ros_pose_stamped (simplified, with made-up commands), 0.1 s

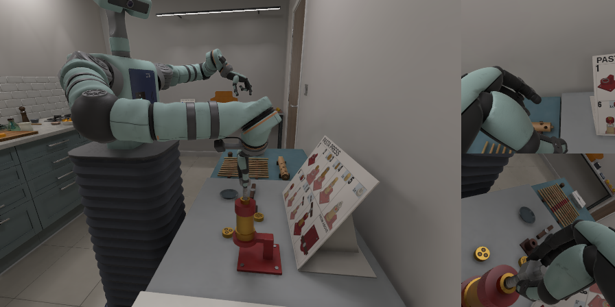R 473 -300 249, 0 0 -100, -20 98 0, 21, tips 13 21 105, 18 54 106, 3 55 105. L 438 201 441, 24 -43 -87, -87 -50 0, 34, tips 13 -7 105, 13 -71 105, 5 -36 62. Base. Camera 509 -828 499, -12 94 -32, 99 13 -2
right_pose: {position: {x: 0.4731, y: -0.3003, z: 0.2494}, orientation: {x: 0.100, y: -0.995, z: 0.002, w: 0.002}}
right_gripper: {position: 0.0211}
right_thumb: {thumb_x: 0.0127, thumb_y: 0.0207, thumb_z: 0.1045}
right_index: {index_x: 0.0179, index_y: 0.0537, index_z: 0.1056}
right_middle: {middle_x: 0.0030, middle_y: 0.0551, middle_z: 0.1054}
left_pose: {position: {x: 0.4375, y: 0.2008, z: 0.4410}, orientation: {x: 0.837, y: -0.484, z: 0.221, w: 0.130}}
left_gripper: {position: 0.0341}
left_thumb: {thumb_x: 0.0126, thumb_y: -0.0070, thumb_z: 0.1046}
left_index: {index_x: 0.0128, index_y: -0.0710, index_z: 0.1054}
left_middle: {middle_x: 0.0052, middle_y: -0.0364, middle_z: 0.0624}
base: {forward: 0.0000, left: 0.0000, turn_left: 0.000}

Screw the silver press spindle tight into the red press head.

right_pose: {position: {x: 0.4731, y: -0.3003, z: 0.2489}, orientation: {x: -0.131, y: -0.991, z: 0.001, w: 0.003}}
right_gripper: {position: 0.0052}
right_thumb: {thumb_x: 0.0135, thumb_y: 0.0349, thumb_z: 0.1007}
right_index: {index_x: 0.0170, index_y: 0.0460, index_z: 0.1028}
right_middle: {middle_x: 0.0040, middle_y: 0.0509, middle_z: 0.1036}
left_pose: {position: {x: 0.4375, y: 0.2003, z: 0.4411}, orientation: {x: 0.837, y: -0.484, z: 0.221, w: 0.130}}
left_thumb: {thumb_x: 0.0127, thumb_y: -0.0071, thumb_z: 0.1046}
left_index: {index_x: 0.0128, index_y: -0.0712, index_z: 0.1054}
left_middle: {middle_x: 0.0052, middle_y: -0.0362, middle_z: 0.0618}
base: {forward: 0.0000, left: -0.0002, turn_left: 0.000}
